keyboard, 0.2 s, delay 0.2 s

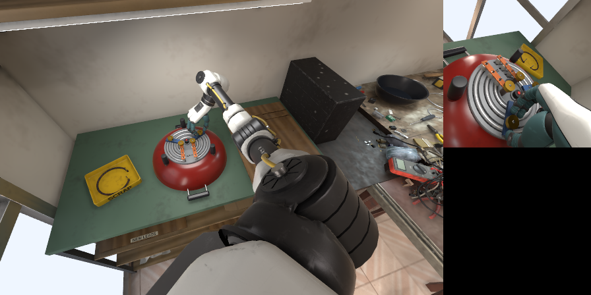R -99 602 583, 0 100 1, -86 0 -50, 28, tips 15 25 124, 24 68 125, 6 68 126, -10 40 66, -21 39 59. Base. Head -51 51. Camera 732, 0 78 63, 100 0 0

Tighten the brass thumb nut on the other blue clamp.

> d1 r1 index 0 1 0
